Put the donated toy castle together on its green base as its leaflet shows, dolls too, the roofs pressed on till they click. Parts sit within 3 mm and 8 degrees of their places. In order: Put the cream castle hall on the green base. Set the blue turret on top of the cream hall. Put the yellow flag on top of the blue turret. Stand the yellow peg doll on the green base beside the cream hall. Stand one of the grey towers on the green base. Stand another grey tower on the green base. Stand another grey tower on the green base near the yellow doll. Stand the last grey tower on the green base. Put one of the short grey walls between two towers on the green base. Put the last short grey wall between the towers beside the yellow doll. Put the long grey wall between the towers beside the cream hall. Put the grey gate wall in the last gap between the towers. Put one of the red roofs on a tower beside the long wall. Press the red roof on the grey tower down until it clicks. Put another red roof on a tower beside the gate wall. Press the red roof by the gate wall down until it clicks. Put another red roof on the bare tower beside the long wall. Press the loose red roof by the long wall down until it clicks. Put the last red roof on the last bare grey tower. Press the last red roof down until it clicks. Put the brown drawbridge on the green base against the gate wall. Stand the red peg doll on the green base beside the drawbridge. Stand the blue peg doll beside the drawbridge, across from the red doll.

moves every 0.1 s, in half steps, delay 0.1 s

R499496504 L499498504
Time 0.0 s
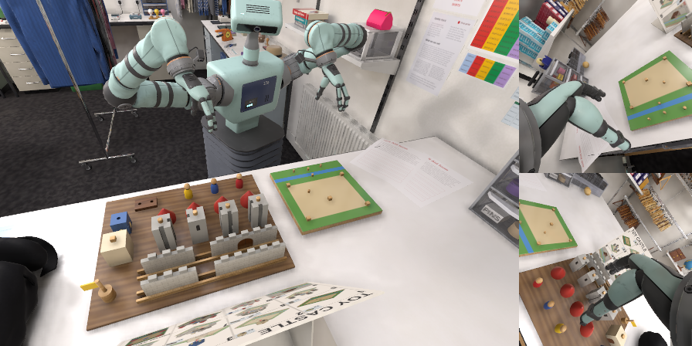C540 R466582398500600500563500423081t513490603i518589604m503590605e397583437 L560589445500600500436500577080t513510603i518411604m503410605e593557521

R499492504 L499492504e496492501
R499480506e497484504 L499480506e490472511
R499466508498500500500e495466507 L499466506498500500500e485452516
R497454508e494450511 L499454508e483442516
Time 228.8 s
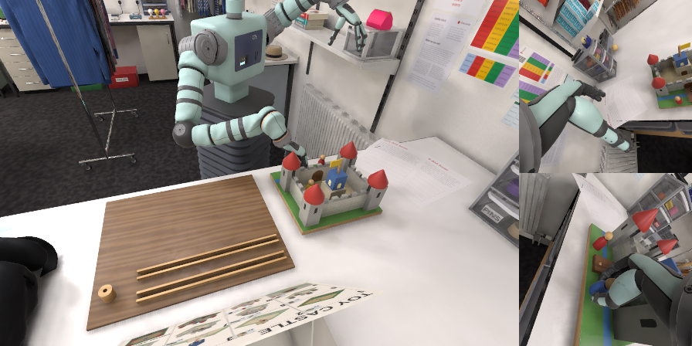C540 R537643427500600500598500481023t513520604i518555606m504556605e443616436 L572553476500600500418500558080t513510603i518411604m503410605e571513563

R500466502t500491500i500510500m500509500
R500442502t500494500m500508500
R498418504t500496500i499506500
R486406502e504456468
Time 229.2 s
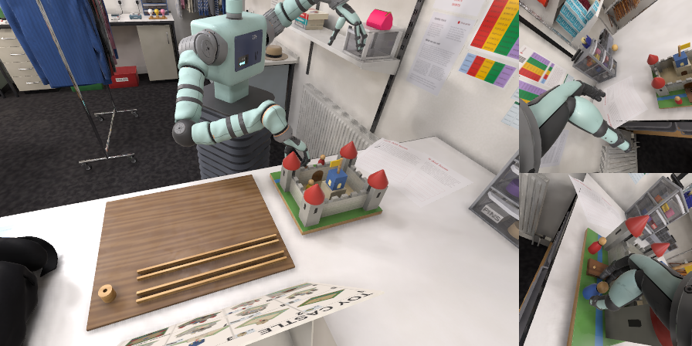C540 R537638427500600500598500481035t513515604i518562606m504563605e444613433 L572553476500600500418500558080t513510603i518411604m503410605e571513563

R468406498e488452468
R444420495e458450473
R422440493e432454485
R408460491e414464499
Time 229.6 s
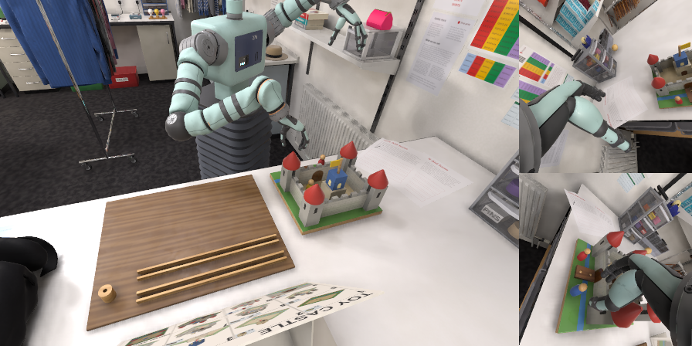C540 R530617426500600499598499481041t513513604i517566606m504566605e440603426 L572553476500600500418500558080t513510603i518411604m503410605e571513563

R406474489e410474511
R418484491e422482517
R434488493e438486519
R456492497
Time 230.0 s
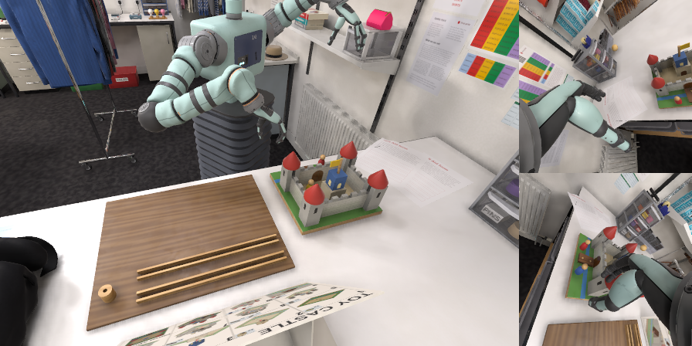C540 R511611424501600499598499481041t513513604i517566606m504566605e421597428 L571553476500600500418500558080t513510603i518411604m503410605e571513563

R474494500
R488496500
hold
hold
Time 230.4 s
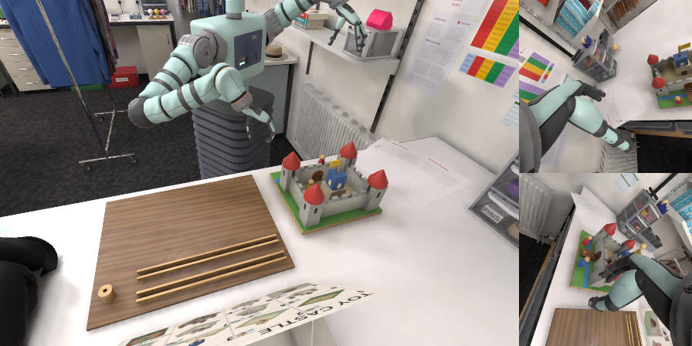C540 R504610423500600500598500481041t513513604i517566606m504566605e414595430 L572553476500600500418500558080t513510603i518411604m503410605e571513563

hold
R498496504
hold
hold
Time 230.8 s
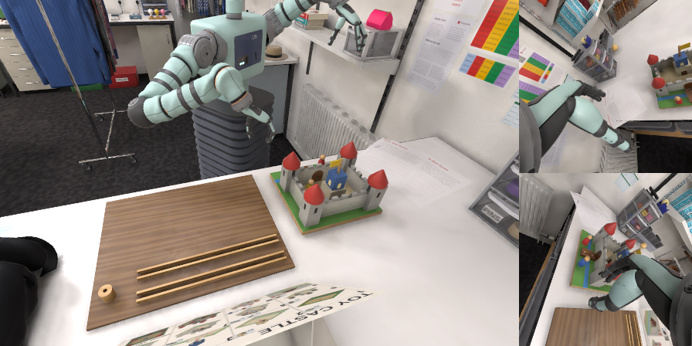C540 R504610423500600500598500481041t513513604i517566606m504566605e414595430 L572553476500600500418500558080t513510603i518411604m503410605e571513563

hold
hold
hold
hold
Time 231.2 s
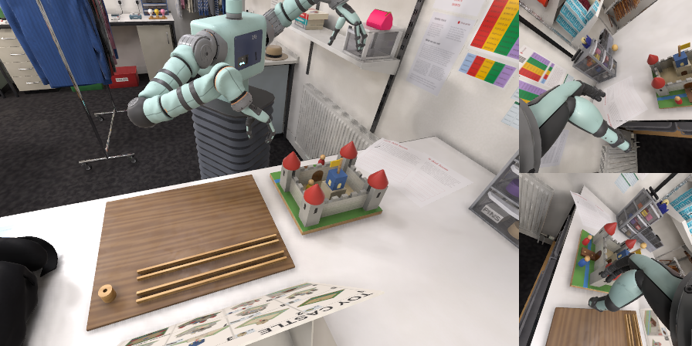C540 R504610423500600500598500481041t513513604i517566606m504566605e414595430 L572553476500600500418500558080t513510603i518411604m503410605e571513563

done
